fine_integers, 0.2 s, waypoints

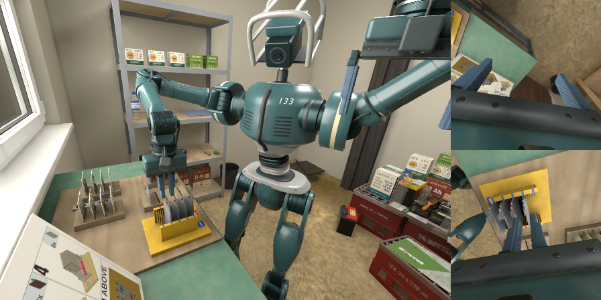R 441 -140 1012, 0 0 -100, 92 -39 0, 15. L 372 309 1306, 0 0 -100, 0 100 0, 110. Base. Camera 755 288 1350, -76 -54 -36, -59 80 5
44060,-14014,101248,26175,17304,15,1548,37213,30934,130601,-21,31414,-7,11000,0,0,0

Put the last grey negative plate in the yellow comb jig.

43096,-17917,104148,26201,17321,-113,1548,37203,30900,130617,-20,31412,2,11000,-20,-7,-1
